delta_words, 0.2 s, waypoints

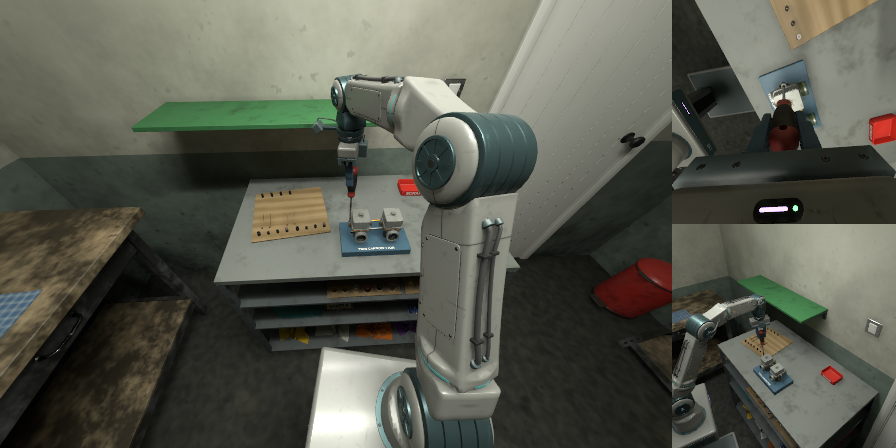R 44 382 556, 5 100 -2, 21 0 98, 31. Camera 672, 0 72 69, 100 0 0

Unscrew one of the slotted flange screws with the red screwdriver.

R down 1 near 2 ccw 29 close 9
